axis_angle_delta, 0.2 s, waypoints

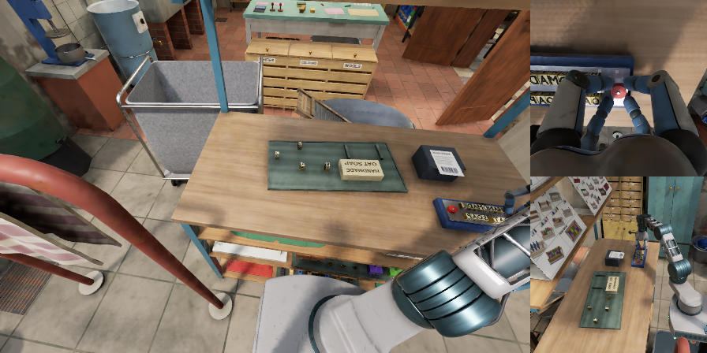R 437 -548 55, 0 0 -100, -69 -73 0, 31, tips 0 -25 157, 24 0 157, 0 25 158, -25 0 157. Base. Camera 14 174 651, 60 9 -79, 15 -99 0

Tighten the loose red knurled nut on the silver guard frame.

position: 0.0 0.0 0.0; rotation: 0.06 -0.04 -1.00 0.2; gripper: 3.0; thumb: 0.0 0.1 0.0; index: 0.0 0.0 0.0; middle: 0.0 -0.1 0.0; ring: 0.0 0.0 0.0
base: 0.0 0.0 0.0
